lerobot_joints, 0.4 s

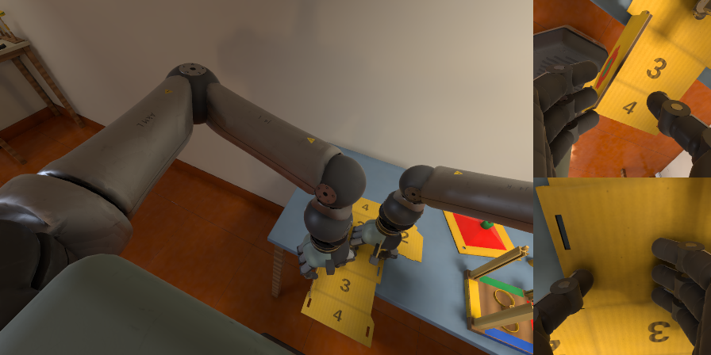R joints 88 21 -119 91 -60 -2 72, 509 -109 21, 0 0 -100, 3 100 0, 47, tips 0 -33 145, 23 32 147, 0 32 147, -23 32 147. L joints 87 17 -99 123 -78 -16 -48, 373 0 126, 10 -13 -99, 45 -88 16, 40, tips 0 30 145, 23 -28 147, 0 -28 147, -23 -26 147. Torso joints 740. Base. Camera 123 33 702, 58 27 -77, 43 -90 0
{"right_j1.pos": 88.5, "right_j2.pos": 20.8, "right_j3.pos": -118.8, "right_j4.pos": 91.5, "right_j5.pos": -60.4, "right_j6.pos": -2.1, "right_j7.pos": 71.9, "right_grip.pos": 38, "right_thumb_x.pos": 0.0, "right_thumb_y.pos": -33.1, "right_thumb_z.pos": 145.0, "right_index_x.pos": 23.0, "right_index_y.pos": 31.9, "right_index_z.pos": 146.7, "right_middle_x.pos": 0.0, "right_middle_y.pos": 32.0, "right_middle_z.pos": 146.7, "right_ring_x.pos": -23.0, "right_ring_y.pos": 32.1, "right_ring_z.pos": 146.7, "left_j1.pos": 86.6, "left_j2.pos": 17.3, "left_j3.pos": -99.0, "left_j4.pos": 123.4, "left_j5.pos": -77.7, "left_j6.pos": -16.1, "left_j7.pos": -48.2, "left_grip.pos": 32, "left_thumb_x.pos": 0.0, "left_thumb_y.pos": 29.8, "left_thumb_z.pos": 144.8, "left_index_x.pos": 23.0, "left_index_y.pos": -27.9, "left_index_z.pos": 146.8, "left_middle_x.pos": 0.0, "left_middle_y.pos": -28.1, "left_middle_z.pos": 146.8, "left_ring_x.pos": -23.0, "left_ring_y.pos": -26.4, "left_ring_z.pos": 146.6, "t1.pos": 740.2, "forward.pos": 0.0, "left.pos": 0.0, "turn_left.pos": 0.0}

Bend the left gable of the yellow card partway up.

{"right_j1.pos": 91.1, "right_j2.pos": 24.4, "right_j3.pos": -117.9, "right_j4.pos": 99.1, "right_j5.pos": -61.5, "right_j6.pos": -8.3, "right_j7.pos": 84.2, "right_grip.pos": 38, "right_thumb_x.pos": 0.0, "right_thumb_y.pos": -32.9, "right_thumb_z.pos": 144.7, "right_index_x.pos": 23.0, "right_index_y.pos": 32.5, "right_index_z.pos": 147.2, "right_middle_x.pos": 0.0, "right_middle_y.pos": 32.0, "right_middle_z.pos": 147.2, "right_ring_x.pos": -23.0, "right_ring_y.pos": 32.3, "right_ring_z.pos": 147.2, "left_j1.pos": 96.2, "left_j2.pos": 8.7, "left_j3.pos": -107.2, "left_j4.pos": 125.8, "left_j5.pos": -74.1, "left_j6.pos": -16.7, "left_j7.pos": -20.6, "left_grip.pos": 31, "left_thumb_x.pos": 0.0, "left_thumb_y.pos": 29.9, "left_thumb_z.pos": 144.9, "left_index_x.pos": 23.0, "left_index_y.pos": -27.1, "left_index_z.pos": 146.8, "left_middle_x.pos": 0.0, "left_middle_y.pos": -27.1, "left_middle_z.pos": 146.8, "left_ring_x.pos": -23.0, "left_ring_y.pos": -27.4, "left_ring_z.pos": 146.6, "t1.pos": 739.0, "forward.pos": 0.0, "left.pos": -0.1, "turn_left.pos": 0.0}
